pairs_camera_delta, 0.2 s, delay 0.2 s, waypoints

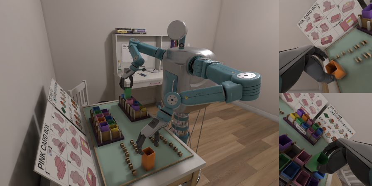R -96 -43 1132, -2 93 36, -90 14 -42, 39, tips 16 17 125, 24 72 125, 7 71 126. L 39 230 633, -1 93 37, 82 -20 54, 63, tips 15 -8 124, 24 -86 126, 7 -86 126. Base. Camera 564, 2 -93 -37

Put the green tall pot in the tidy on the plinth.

R: position x=-2 y=+0 z=-1 rotation rx=+3.0 ry=-1.0 rz=+1.3 grip=-15 thumb thumb_x=+0 thumb_y=+9 thumb_z=-1 index index_x=-1 index_y=-4 index_z=-1 middle middle_x=+0 middle_y=-4 middle_z=-1 | L: position x=+0 y=+0 z=+1 grip=+1 thumb thumb_x=+0 thumb_y=+1 thumb_z=+0 index index_x=+0 index_y=+0 index_z=+0 middle middle_x=+0 middle_y=+0 middle_z=+0 | base forward=+0 left=+0 turn_left=+0.0
